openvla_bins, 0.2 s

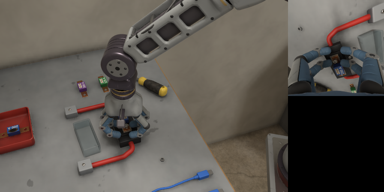R -50 96 869, 0 72 70, -100 -1 0, 21, tips 18 -18 131, 18 18 130, -18 18 131, -18 -18 131. Base. Camera 715, 0 -71 -70

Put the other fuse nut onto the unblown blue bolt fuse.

128 124 124 128 128 128 42 128 128 128 128 128 128 128 128 128 128 128 128 128 128 128
